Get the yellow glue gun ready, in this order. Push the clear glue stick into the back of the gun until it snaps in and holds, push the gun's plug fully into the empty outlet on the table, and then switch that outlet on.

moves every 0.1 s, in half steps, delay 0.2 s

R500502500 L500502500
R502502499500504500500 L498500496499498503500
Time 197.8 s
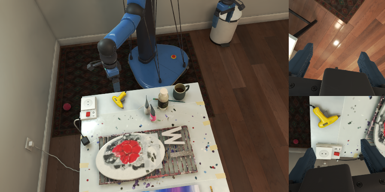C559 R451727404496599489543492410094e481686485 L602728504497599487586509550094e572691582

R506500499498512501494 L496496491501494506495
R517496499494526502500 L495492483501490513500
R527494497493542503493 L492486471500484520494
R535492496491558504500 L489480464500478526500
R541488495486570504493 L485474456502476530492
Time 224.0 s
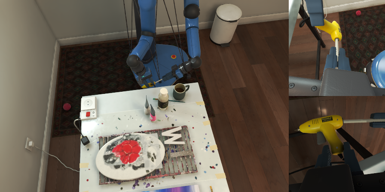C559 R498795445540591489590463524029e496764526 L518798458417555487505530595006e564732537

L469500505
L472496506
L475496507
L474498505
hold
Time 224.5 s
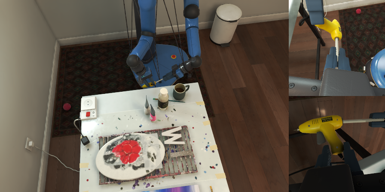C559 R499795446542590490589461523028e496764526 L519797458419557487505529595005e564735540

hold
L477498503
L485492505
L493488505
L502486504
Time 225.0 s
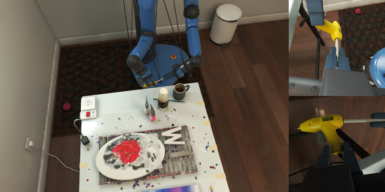C559 R500795446544589490588459523027e496764526 L520795459419557489507529596005e565736541

L508484503
L514484503
L520482500
L524480500
L524482500
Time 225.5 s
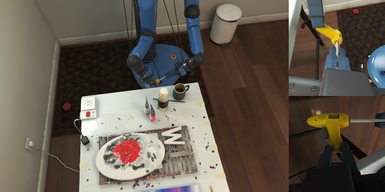C559 R502795447547588491587456523022e496764526 L524792460418556490508529596005e566738543

L518486501
L507498501
L497506499
L493506499
L493506499
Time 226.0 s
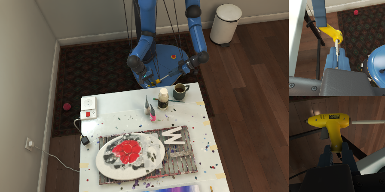C559 R502795447548587491586455523022e496764526 L527789460418556489507529595005e568739544

L496506500
hold
hold
L508496503
L516492506499498498500
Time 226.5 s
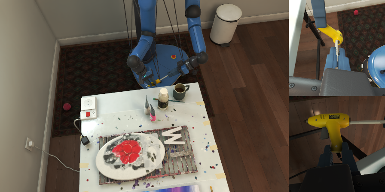C559 R502795447548587491586455523022e496764526 L526789460418556489507529595005e568739544

R502500499498496494500 L516496511496494500500
R502500499494490492500 L511500515494492501500
R502500499492490492500 L502504510
R502500499492490492500 L494508502498498501500
R500502500495494493500 L490510498
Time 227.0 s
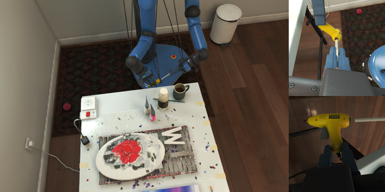C559 R502795447552585491583452529022e496764526 L529788462419556484503532595005e568745550

R500502500 L490510498
L495506498
hold
hold
L503498501
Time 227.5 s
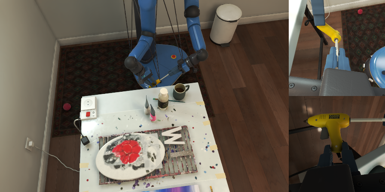C559 R502795447555583490581451532022e496764526 L528790462418555483503532595005e567745550

L504496500
L507496501
L507496501
L500500500
L495506498
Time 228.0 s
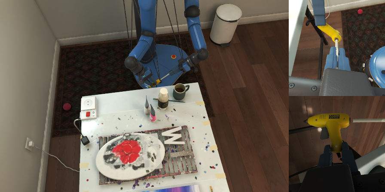C559 R502795447555583490581451532022e496764526 L529788462418556483503532595005e568745551

L492508497
L493508499
L496506500
hold
hold
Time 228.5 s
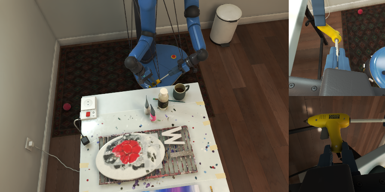C559 R502795447555583490581451532022e496764526 L527790462418555483503532595005e567745550

L497504499
L493506499
L490508498
L490510498
L490510498
L490508498
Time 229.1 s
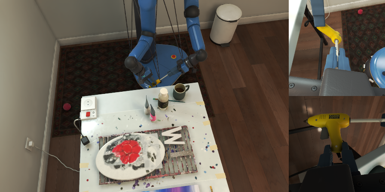C559 R502795447555583490581451532022e496764526 L526791462418555483503532595005e567744549

L495506498
hold
hold
L493508499
L485514496
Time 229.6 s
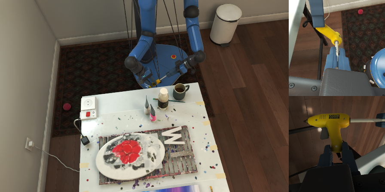C559 R502795447555583490581451532022e496764526 L524792461418555483503532595005e566744549

L482516495
L485516496
L490510498
hold
hold
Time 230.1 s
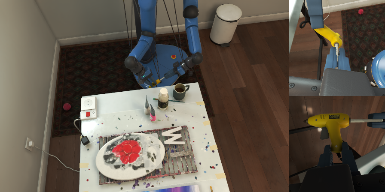C559 R502795447554583490581451532022e496764526 L520795460418556483503532595005e565742547

hold
R500502500500500500500 L493508499
L488512497
L483516496
L478520494
L476522495
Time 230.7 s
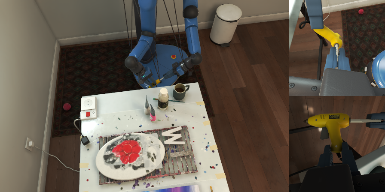C559 R502795446554584490581452532022e496764526 L518796460418555483503532595005e564741546

R506498504 L474524496
L471524497
L469524498
hold
hold
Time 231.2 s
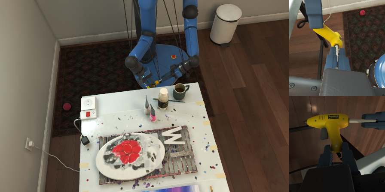C559 R500795446550586488584456533023e496764526 L516799458418554482501533594005e563738543

hold
L475512502
L474512500501502497500
L474510500501500497500
L474510500499500498500
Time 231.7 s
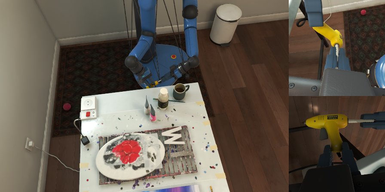C559 R500795446549586488584457533023e496764526 L516800458418554481500534594005e563738543

hold
L475510498499500498500
hold
hold
hold
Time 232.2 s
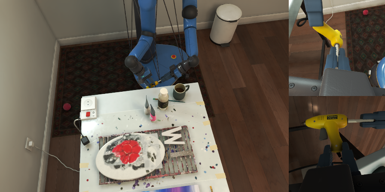C559 R500795445549586488584457533023e496764526 L516800458418554479499535594005e563740545

L481504502
L488500503503504497500
L495494504
L500490504502504499500
L505488507503504501500
L509486507502504504500
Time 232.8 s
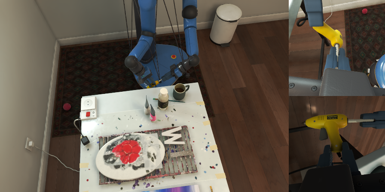C559 R501795446552585489583454532023e496764526 L517799459419556480500534594005e563742546

L511486504502504504500
L510486502
L507490501
hold
hold
